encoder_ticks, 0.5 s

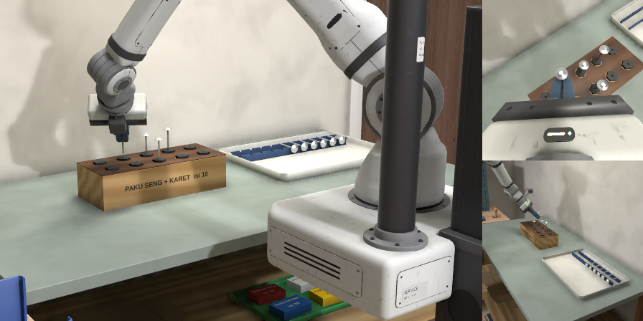R joints -33 38 105 -74 42 125, 639 204 126, 60 -38 -70, -53 -85 0, 2. Torso joints 574. Base. Camera -813 948 506, 78 -56 -26, -58 -81 0
1673,2483,3238,1209,2530,3472,2,574,0,0,2048

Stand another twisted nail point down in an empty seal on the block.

1673,2495,3243,1188,2522,3502,0,574,0,0,2048
